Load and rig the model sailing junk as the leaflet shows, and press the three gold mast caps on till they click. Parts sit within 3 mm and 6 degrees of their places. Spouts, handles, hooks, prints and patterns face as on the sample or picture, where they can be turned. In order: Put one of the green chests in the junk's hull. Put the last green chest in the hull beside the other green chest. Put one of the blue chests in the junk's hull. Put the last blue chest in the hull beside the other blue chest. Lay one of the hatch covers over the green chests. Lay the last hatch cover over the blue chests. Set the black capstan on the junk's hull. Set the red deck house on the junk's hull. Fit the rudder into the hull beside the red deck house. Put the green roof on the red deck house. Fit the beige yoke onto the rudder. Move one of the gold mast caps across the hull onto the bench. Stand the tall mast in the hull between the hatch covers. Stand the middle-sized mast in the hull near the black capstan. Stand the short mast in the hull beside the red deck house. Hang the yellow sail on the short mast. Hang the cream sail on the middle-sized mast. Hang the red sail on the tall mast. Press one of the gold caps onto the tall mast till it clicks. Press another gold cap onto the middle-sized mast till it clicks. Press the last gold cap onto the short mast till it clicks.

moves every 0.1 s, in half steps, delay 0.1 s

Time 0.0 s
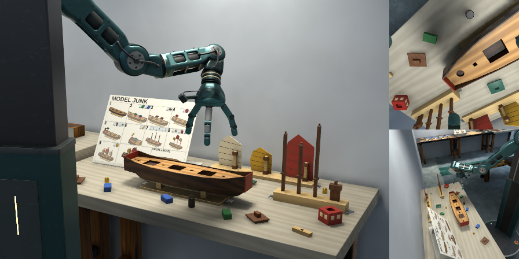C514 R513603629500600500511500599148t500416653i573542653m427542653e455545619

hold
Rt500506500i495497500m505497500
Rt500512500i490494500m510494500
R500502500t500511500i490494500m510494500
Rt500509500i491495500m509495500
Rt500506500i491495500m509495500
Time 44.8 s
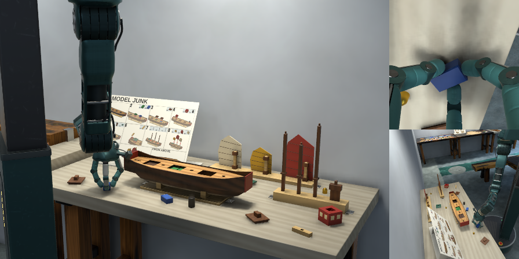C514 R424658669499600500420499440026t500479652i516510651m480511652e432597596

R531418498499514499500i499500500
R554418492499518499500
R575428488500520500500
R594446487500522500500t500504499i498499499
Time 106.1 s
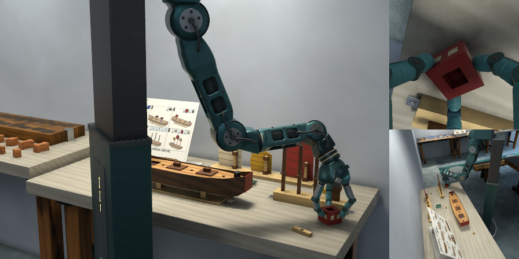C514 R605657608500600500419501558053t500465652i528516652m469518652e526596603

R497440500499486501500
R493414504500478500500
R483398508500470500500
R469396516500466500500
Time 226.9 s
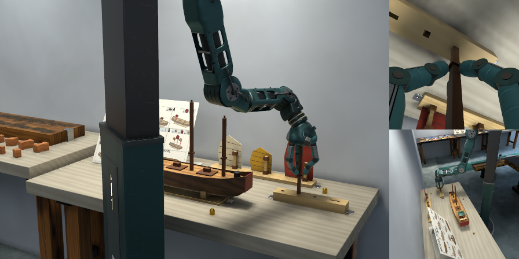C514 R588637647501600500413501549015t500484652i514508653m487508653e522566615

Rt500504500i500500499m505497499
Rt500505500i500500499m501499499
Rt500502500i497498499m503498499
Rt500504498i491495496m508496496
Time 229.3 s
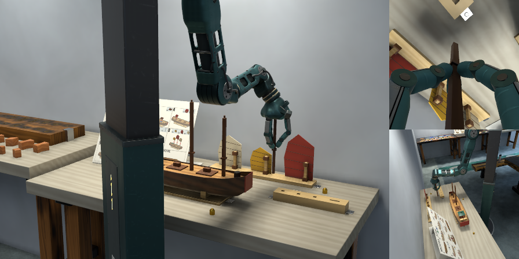C514 R568621674501600500401501515007t500489652i512507653m490506653e516566620

R427484587501460502500t500508496i485492491m515494492
R424482582501460502500t500507496i486493492m514494492
R418482571501462502500t500506497i488494493m512495493
R409480559502460501500i488494493m512495493
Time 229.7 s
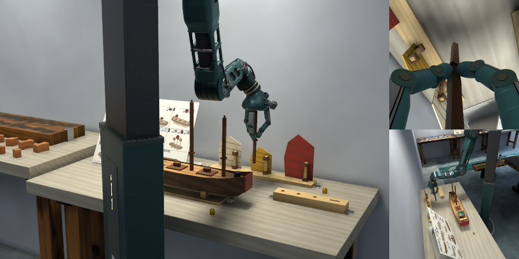C514 R552618692500600499401500486007t500489652i512507653m490506653e514565627

R399482539502460501500i487494493m512495493
R394482522500460500500i487494493m512495494
R391482504500460500500t500507497i486493493m514495493
R391480489501460502500t500508496i484492491m515494492
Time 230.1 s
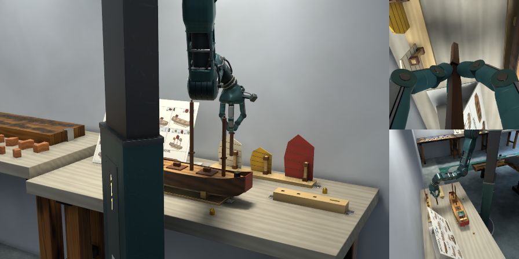C514 R531614700501600500409501459007t500489652i512507653m490506653e508565628

R391482475501460502500t500510495i483492490m517493490
R394484464501462502500i483492490m517493490
R394486457501462502500t500509495i483492490m516493490
R394486455501464502500i483492491m517493491
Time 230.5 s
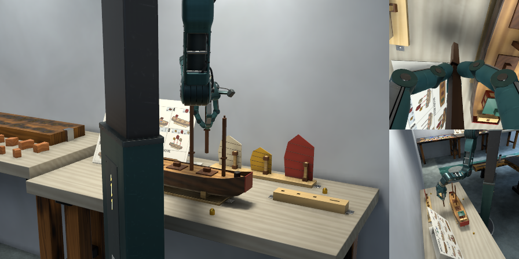C514 R508610694501600501424501435007t500489652i512507653m491505653e502567620

R394486455499464502500i483492491m516494491
R394488455498466501500i483492491m516494491
R396492457498470501500i483492490m517494490
R406496460499474502500i483492490m517494490
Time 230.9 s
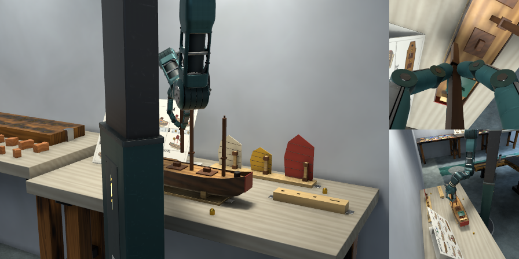C514 R486608685501600501443501418007t500489652i511507653m491505653e499569612

R429502470499484502500i483492490m517494490
R453510480i483492491m517494491
R476508490t500507497i485493492m515495493
R493504498501500502500t500505498i487494493m512496494
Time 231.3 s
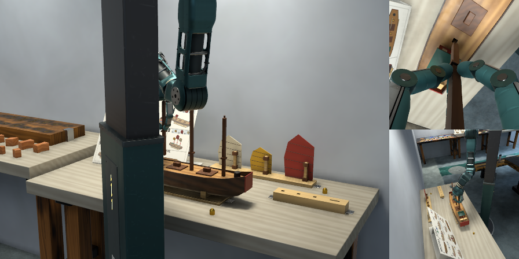C514 R473608679500600500451500413006t500490651i512507653m491505653e497569609

Ri487494493m513496493
Ri486494492m513496493
R500500500i485494492m513496493
R500508500500502500500i485494492m513496493
R501516502501506498500i485494492m513496493
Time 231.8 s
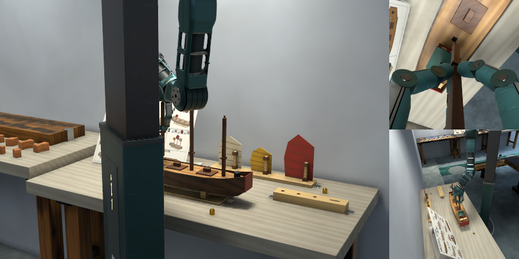C514 R472609679500600501451500413007t500490652i512507653m490506653e498569609

R501518502501506498500t500504498i485494492m514496493
R499514502i485494492m514496493
R500508500i485494492m514496493
Ri485494492m514496493
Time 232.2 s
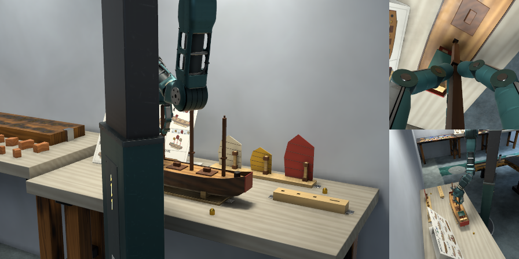C514 R472612679501600501449501414007t500490652i512507653m490506653e497569609

Ri485494492m514497493
Ri485494492m514497493
R500502500i485494492m514497493
R500510500500502500500i485494492m514497493
R500516500i485494492m514497493
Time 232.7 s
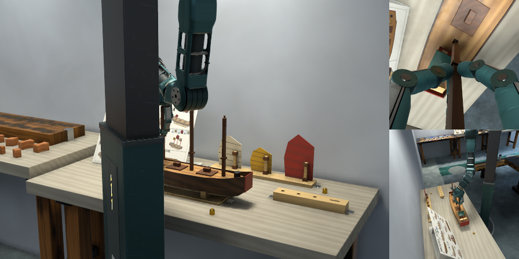C514 R472612679501600501449501414007t500490652i512507653m490506653e498569609

R498518501t500503498i485494492m514497493
R498518501501500498500i485494492m514497493
R500514500i485494492m514497493
R500512500i485494492m514497493
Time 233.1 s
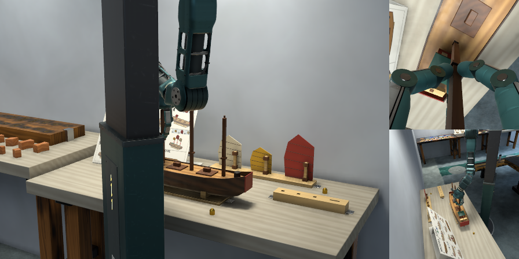C514 R472616679501600501448502415007t500490652i512507653m490506653e498569609

R501510502i485494492m514497493
R502510499i485494492m514497493
R502506499i485495492m514497493
Ri484494492m515497493
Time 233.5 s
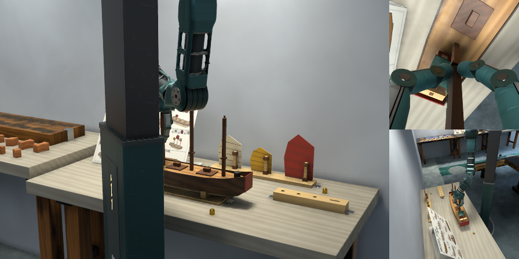C514 R472618679502600502448502415007t500490652i512507653m490506653e498569608

Rt500505498i483494490m516496491
Rt500506498i482493490m518495491
R500504500t500506497i481493489m518495490
R500514500i482493489m518495490
R500524500i482493489m518495490
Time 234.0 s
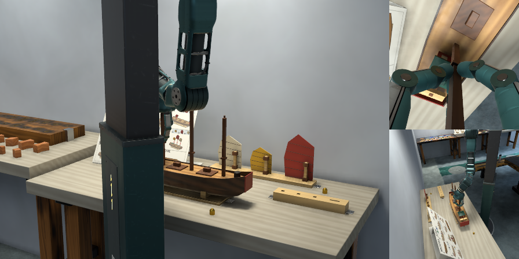C514 R472619679502600502448502415006t500490652i512507653m491505653e498569608

R500530500i482493489m518496490
R500534500i481493490m518496491
R500530500i481493490m518496491
R502524499i481493490m518496491
